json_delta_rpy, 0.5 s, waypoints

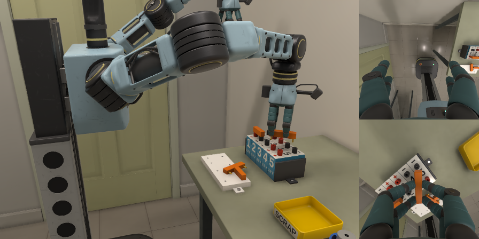R 502 -304 128, -1 0 -100, -63 -78 1, 7, tips 19 -12 128, 19 11 129, -19 11 129, -19 -12 129. L 550 152 360, 0 0 -100, 0 -100 0, 112, tips 19 66 131, 19 -66 131, -19 -66 131, -19 66 131. Base. Camera 55 -945 434, 24 91 -34, 96 -26 -2

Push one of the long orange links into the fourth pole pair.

{"right": {"position": {"x": 6.5, "y": -0.9, "z": -2.5}, "rotation": {"roll": 0.1, "pitch": -0.7, "yaw": 1.5}, "grip": 0.00, "thumb": {"thumb_x": 0.0, "thumb_y": 24.0, "thumb_z": -14.0}, "index": {"index_x": 0.0, "index_y": -38.3, "index_z": -29.8}, "middle": {"middle_x": 0.0, "middle_y": -39.4, "middle_z": -31.9}, "ring": {"ring_x": 0.0, "ring_y": 40.0, "ring_z": -33.0}}, "left": {"position": {"x": -0.3, "y": 0.0, "z": 0.1}}, "base": {"forward": 0.0, "left": 0.1, "turn_left": 0.0}}
